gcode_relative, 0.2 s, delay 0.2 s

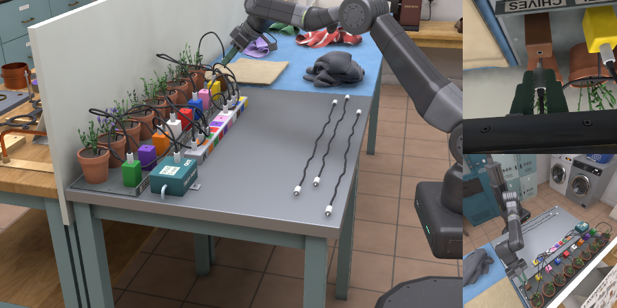R 728 -510 109, 63 -13 -77, 21 98 1, 12. Base. Camera 535 1300 640, 9 -90 -43, -100 -9 -3

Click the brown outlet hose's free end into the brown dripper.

G91 G1 X0.3 Y0.5 Z-0.1 A0.0 B0.0 C0.0 S0.0
